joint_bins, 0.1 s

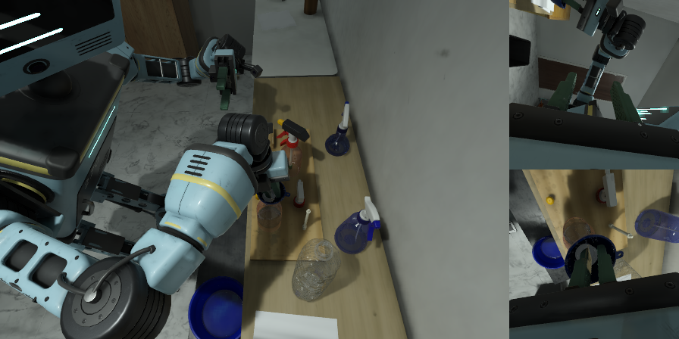R joints 133 27 -91 95 -94 88 -22, 577 -102 178, 25 0 -97, 97 0 25, 12. L joints 69 42 -20 118 -55 57 47, 452 108 295, 0 -100 0, 1 0 100, 52. Torso joints 322. Base. Camera 571 -426 720, -6 58 -81, 100 3 -5

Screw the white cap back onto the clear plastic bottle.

128 128 128 128 128 128 128 27 128 128 128 128 128 128 128 121 128 128 128 128
